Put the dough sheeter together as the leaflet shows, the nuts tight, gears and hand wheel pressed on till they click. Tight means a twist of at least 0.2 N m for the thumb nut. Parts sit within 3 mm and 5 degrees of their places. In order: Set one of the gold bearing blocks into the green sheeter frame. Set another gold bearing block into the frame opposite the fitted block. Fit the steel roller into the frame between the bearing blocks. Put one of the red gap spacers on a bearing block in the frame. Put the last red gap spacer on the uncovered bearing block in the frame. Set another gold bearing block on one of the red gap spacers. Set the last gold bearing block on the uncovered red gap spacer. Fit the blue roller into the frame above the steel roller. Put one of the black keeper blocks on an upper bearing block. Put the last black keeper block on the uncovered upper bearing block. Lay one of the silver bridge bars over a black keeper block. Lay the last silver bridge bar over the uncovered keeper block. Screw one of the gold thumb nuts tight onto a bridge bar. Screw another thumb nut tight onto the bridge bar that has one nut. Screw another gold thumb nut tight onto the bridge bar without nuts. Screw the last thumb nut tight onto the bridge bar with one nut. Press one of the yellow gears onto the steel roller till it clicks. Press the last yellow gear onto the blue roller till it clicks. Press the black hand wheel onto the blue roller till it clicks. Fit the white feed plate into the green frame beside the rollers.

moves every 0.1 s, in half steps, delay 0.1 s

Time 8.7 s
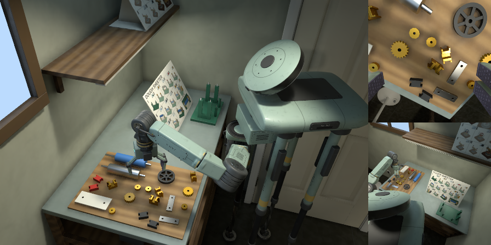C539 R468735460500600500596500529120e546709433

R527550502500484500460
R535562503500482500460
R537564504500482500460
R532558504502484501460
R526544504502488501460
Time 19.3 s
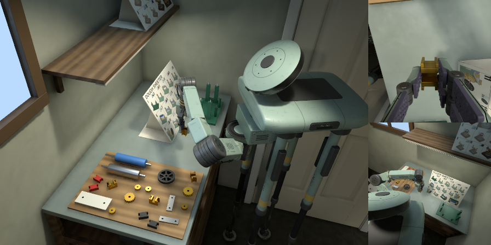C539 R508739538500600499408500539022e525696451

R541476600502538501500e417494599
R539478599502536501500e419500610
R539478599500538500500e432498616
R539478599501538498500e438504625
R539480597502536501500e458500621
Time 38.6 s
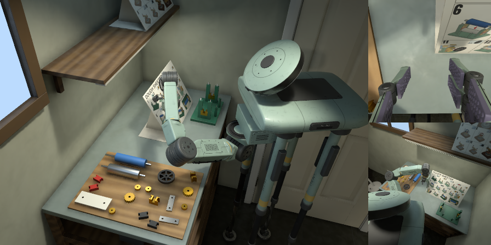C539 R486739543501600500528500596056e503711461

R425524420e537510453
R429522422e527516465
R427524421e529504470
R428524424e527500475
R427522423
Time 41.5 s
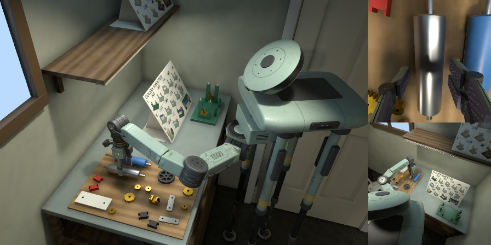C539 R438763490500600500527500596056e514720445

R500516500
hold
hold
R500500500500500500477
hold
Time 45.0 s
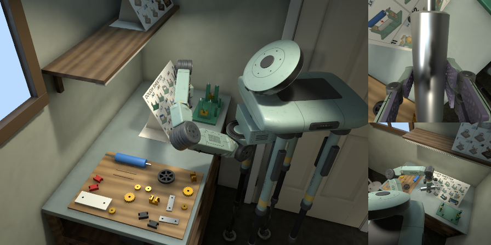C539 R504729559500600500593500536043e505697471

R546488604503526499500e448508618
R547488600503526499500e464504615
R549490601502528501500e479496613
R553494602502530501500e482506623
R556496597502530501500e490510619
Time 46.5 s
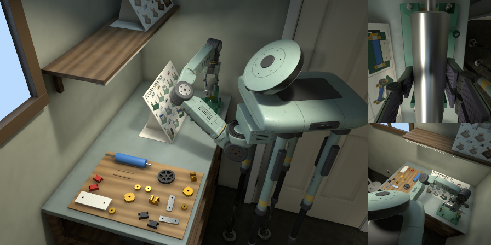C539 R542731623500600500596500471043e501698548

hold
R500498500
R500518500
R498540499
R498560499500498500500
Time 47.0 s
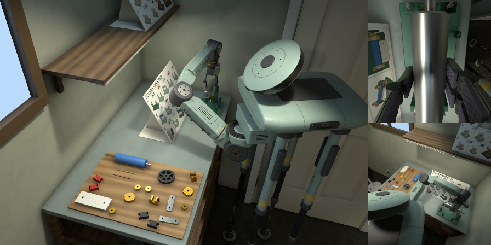C539 R541734624500600500596500471043e500699548

R501570498
R501566498
R501558498
R500542500
R500528500
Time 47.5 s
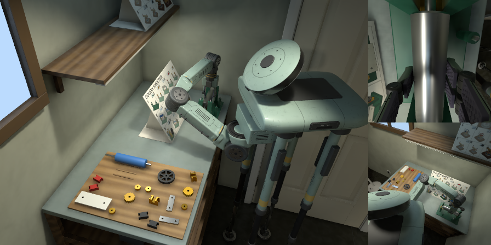C539 R541753623500600500596500471043e496706547

R500520500
R500518500
R501508498
R501500498
hold
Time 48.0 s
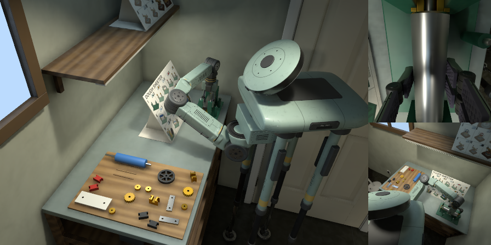C539 R541759623500600500596500472043e494709547

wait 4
R501494498
hold
hold
hold
R500498500502500501510
R500498500502500501508
hold
R500502500
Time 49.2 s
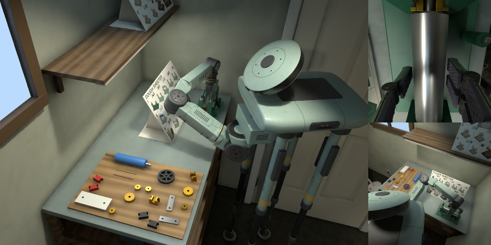C539 R541758623500600501596501471051e494708547

R500490500
R501466498
R498436499e510482501
R492412499
R481410494498496499500
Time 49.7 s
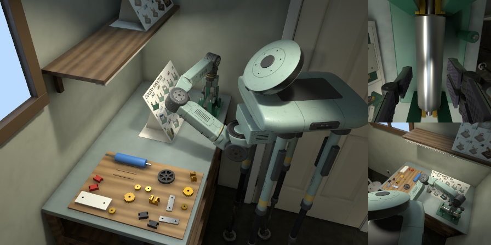C539 R541749623500600501596500471051e495706546

R470420482498492499500
R458438461500486500500
R449454439499484502500
R442468420499484502482
R441486411500484500500
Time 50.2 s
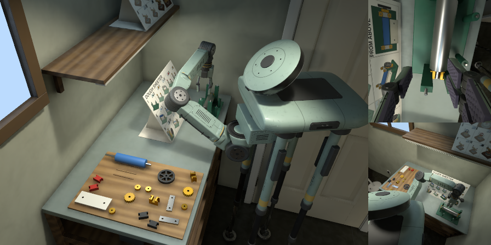C539 R531731613500600501598501481051e496699537

R440498408498484499500
R436502407498484499500
R440504408498484499500
R440506408498484499500
R435508409498484499500e493532407
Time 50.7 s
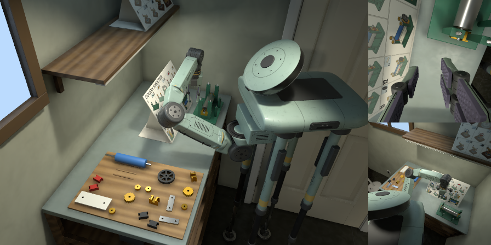C539 R515730588500600501600500496033e490702510

R433510410498482499500e496536410
R432514414497480501500e513518403
R432518418497480501500e527502399
R431520416498478499500
R431520416500478500500e533510412
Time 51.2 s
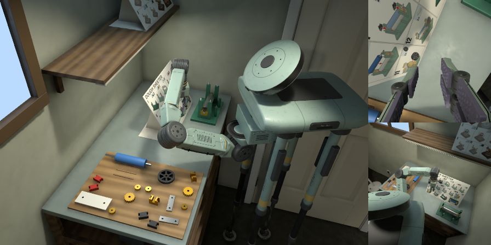C539 R497734565500600500599500514033e492708484

R429520415500478500500e543502415
R431516416497478501500e539508427
R430512418499478502500e542502438
R426514419500476500500e546492444
R425514422500476500500
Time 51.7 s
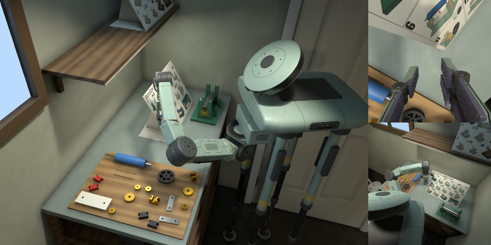C539 R476739540500600501593499536033e505710460

R423516428497476501500
R415518432497476501500
R415520434499478502500
R415522432499478502500
R416522434499478502500
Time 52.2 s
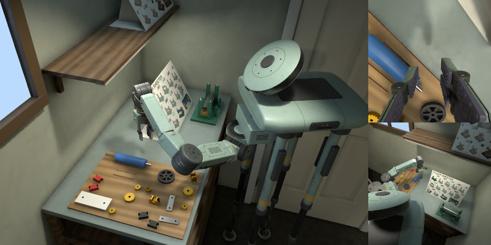C539 R457743522500600501584499554033e508713455

R416520434499478502500
R415520432499476502500
R416518430499478502500
R417520432499478502500
R416520434499478502500
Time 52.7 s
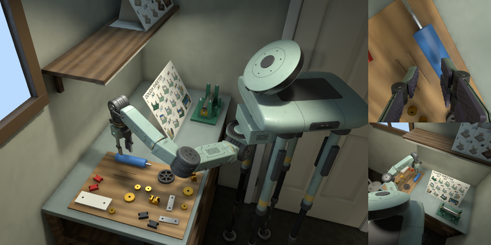C539 R435748503500600501571499570033e506716454

R415520434497478501500
R418520435497478501500
R424520437499478502500
R434518444499482502500
R452514461499488502500
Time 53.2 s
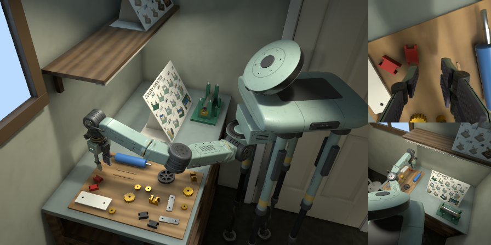C539 R413754483501600501555499584033e497719465

R472508482499492502500
R487504494
hold
hold
hold
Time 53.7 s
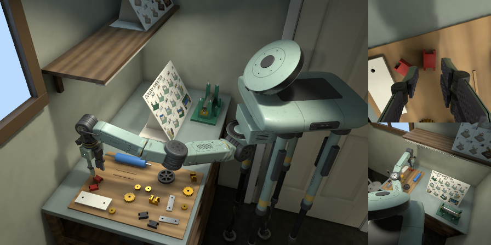C539 R409755480500600501551499586033e495720467

hold
R499500502
R497500503
hold
hold
hold
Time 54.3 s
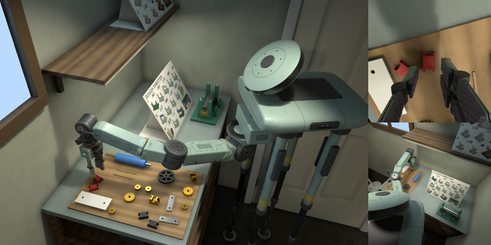C539 R409755481500600501552499586033e495720468

R500514500
R500530500
R501544498
R500546500
R500540500
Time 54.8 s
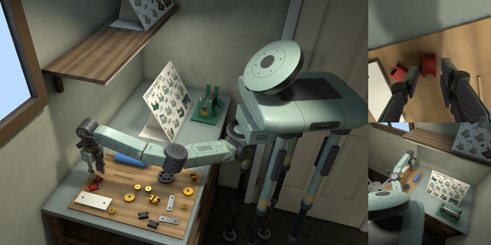C539 R409762481500600500552499586033e495722466

R500528500
R500514500
hold
R500500500
R500500500500500500479
hold
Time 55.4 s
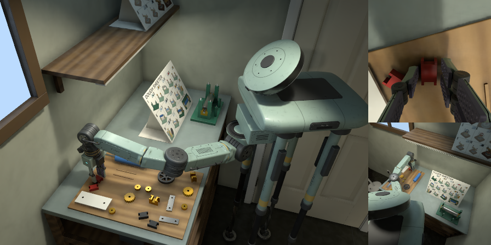C539 R409767481500600500552499586033e496726464

hold
hold
hold
hold
hold
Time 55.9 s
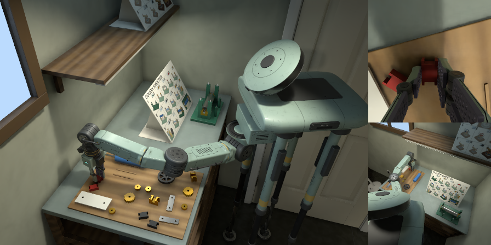C539 R409767481500600500551499586022e496726464

hold
hold
hold
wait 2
R501500498
hold
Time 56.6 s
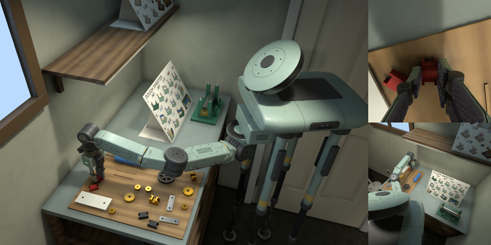C539 R409767481500600500551499586022e496726464

hold
hold
R505478504
R513456511
R535442528
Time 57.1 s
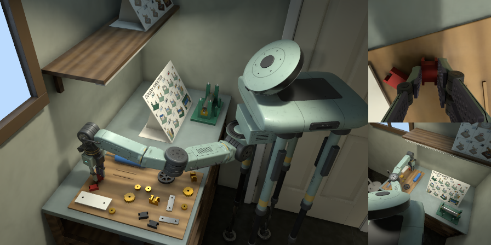C539 R410765481500600501551499586022e496725464

R554446545500498500500
R572454557
R581462567501496498500
R586472571501496498500
R588476571501496498500
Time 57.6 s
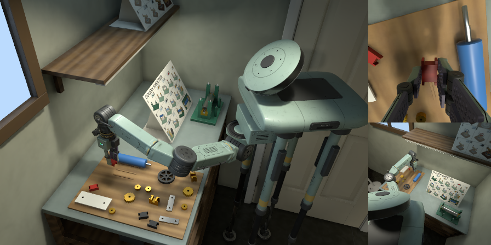C539 R426752495499600500550501587022e503718457

R588478571501496498500e521490482
R586478571501496498500
R586480571503496497500
R588480571503496497500
R588480571501496498500
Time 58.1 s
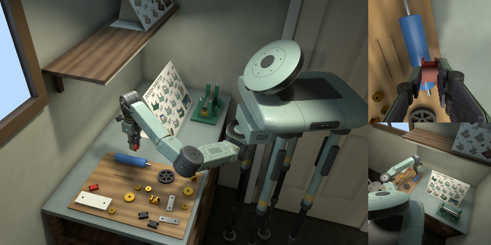C539 R449746514499600500547500588022e509714453

R588482571501496498500
R587482573501496498500
R587480573
R587480575501496498500
R586482577
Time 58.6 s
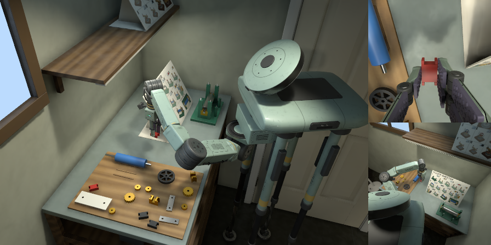C539 R472741533499600499544501590022e511706455

R583482580503496499500e479484539
R579484581503496499500e465496549
R575484586501496498500e454500563
R570484587501496498500e457492572
R570484588e456492580
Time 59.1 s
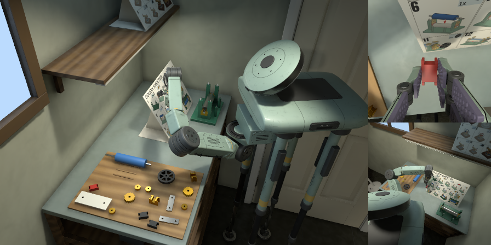C539 R493737555499600499541501591022e505701467

R568482588503496499500e458496589
R565480589e458500600
R565480591501496498500e472492604
R565480591500496500500e478492611
R560482592502496501500e489490610
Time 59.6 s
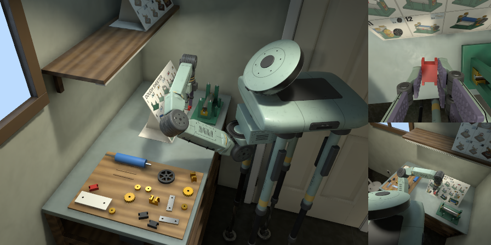C539 R510732579500600499537500593022e494699492

R559482595502496501500e493498618
R557486595e502498614
R558490597502496501500e506508620
R556494597e517502613
R556498599503496499500e530492605
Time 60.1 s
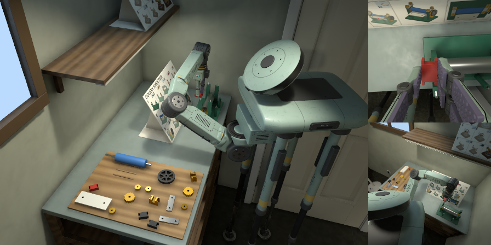C539 R526728605500600500534500594022e493698524

R554500598e536502602
R556502599502496501500e539516610
R554506598502496501500e546514604
R553508595502496501500
R548508590
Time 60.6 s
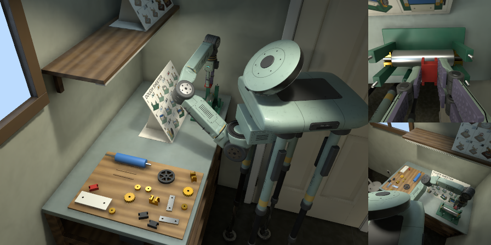C539 R541728631500600499531501595022e503700553

R534508568502498501500
R523506546
R510504522
R500500506
hold
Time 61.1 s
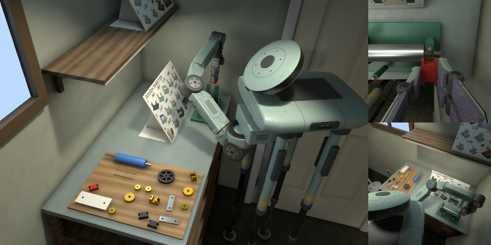C539 R548730645500600500529500596022e514700567

R498500499
R500504500
R500516500
R500530500
R500532500
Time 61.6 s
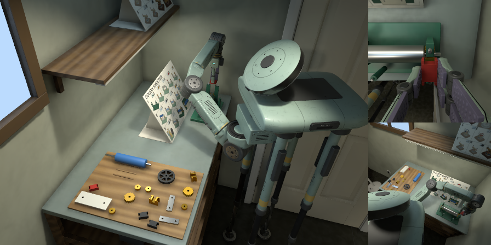C539 R548732645500600500529500596022e513700567

R500526500
R500532500
R500546500
R500556500
R501554498
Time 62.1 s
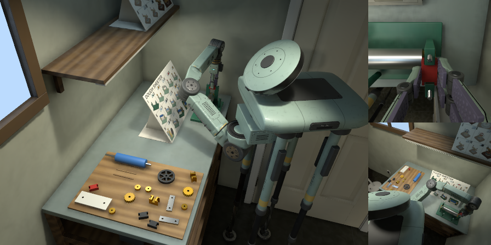C539 R548742645500600500529500596022e510704567

R501540498
R501526498
hold
R500504500
hold
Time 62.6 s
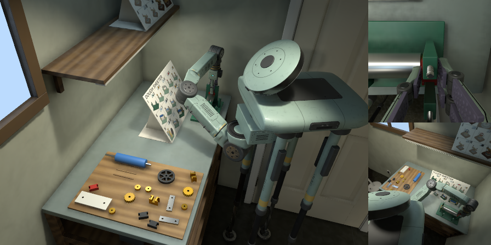C539 R548750645500600500529500596022e507708566

hold
R501500498500500500510
R501500498500500500509
hold
hold
R499494502
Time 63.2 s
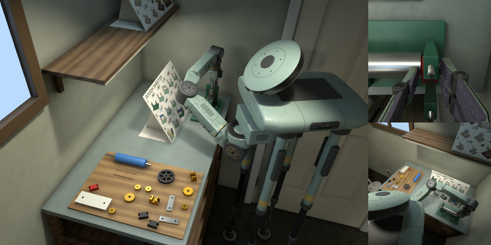C539 R548750645500600500529500596031e507708566

R500476500
R500452500
R500428500
R499418497
R492428487e514476496
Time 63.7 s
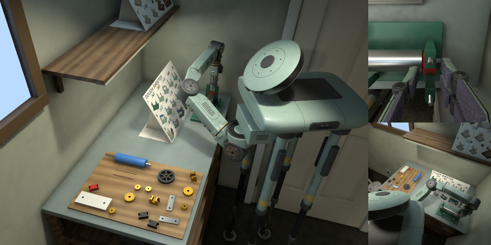C539 R548741645500600500529500596031e510704566

R482446473
R464462450500496500500
R450472429498494499500
R439484417498492499500
R436494413500490500500
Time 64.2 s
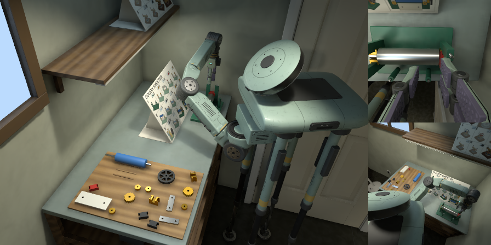C539 R541727634500600500527500596031e506699557

R435500409500490500500
R435504409498492499500
R435506409498492499500e456518410
R437508412498490499500e462522412
R435510409498490499500e468522407
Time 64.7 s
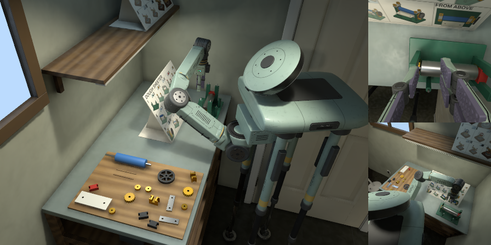C539 R524726611500600501519499598031e494700532

R436510407498490499500e475524405
R436508407498490499500e481526405
R435508409498492499500e489524406
R437510410497492501500e505506396
R437510410497492501500e513502397
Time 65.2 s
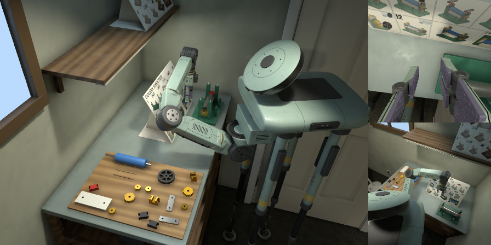C539 R508728586500600501511499599031e488706507

R437508410498490499500e522500396
R437510412498490499500e528500402
R435510409500490500500e529508406
R439510412500492500500e537502413
R435512411497492501500e537506420
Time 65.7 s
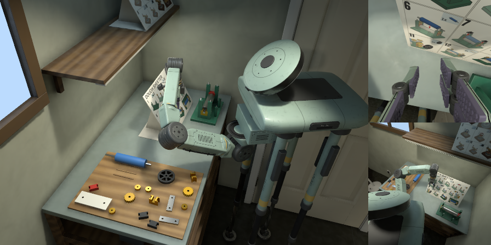C539 R491731562500600501502499600031e494707480

R436514413497492501500e540502431
R434514413500490500500e543500434
R433514417500490500500
R428516417499490502500e532506454
R429520422499492502500e533496463
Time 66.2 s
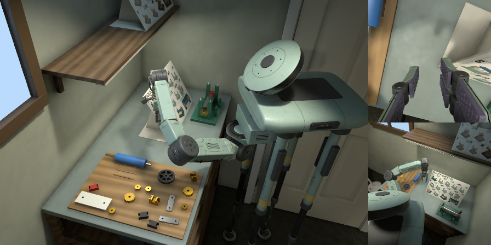C539 R474734538501600501494500600031e504709461

R429518422499490502500
R427520421499490502500
R426522425500490500500
R424522424498490499500
R424522424497492501500e504502495
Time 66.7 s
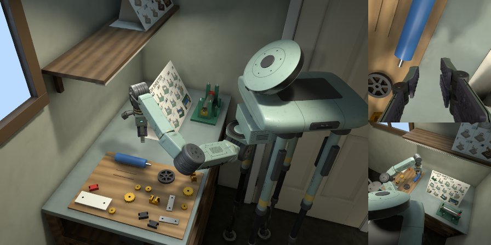C539 R455740517501600501485499599031e510712453

R424522424499490502500e507492498
R424522424499490502500e499498504
R424524424499490502500
R423524426499490502500
R423524428499490502500
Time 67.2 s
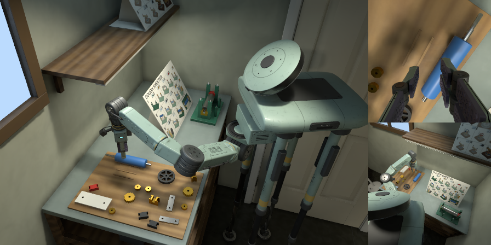C539 R435746496501600500476500597031e509713453

R423526428499490502500
R423526428499492502500
R425524429497492503500
R432522437497492503500
R447518455499494502500
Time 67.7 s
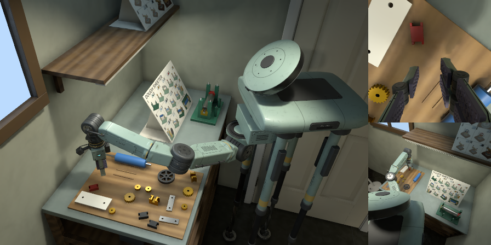C539 R415753475501600501468500595031e500717461

R461512470499496502500
R479504487
hold
hold
R499500502
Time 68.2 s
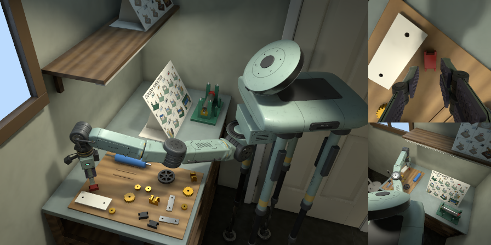C539 R407755467500600500465500594031e494719470

hold
hold
R499514502
R499530502500498500500
R500544500
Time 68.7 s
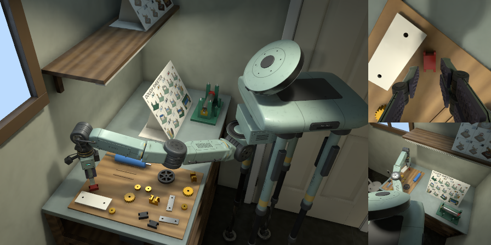C539 R407757468500600500465500594031e494720469

R500548500
R500540500
R500528500
R501514498
hold
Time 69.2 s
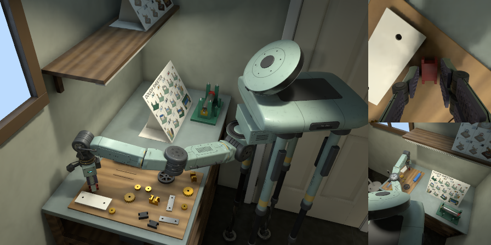C539 R407767468500600500464500593031e495725464

hold
R499500502500500500481
hold
R500500500
hold
hold
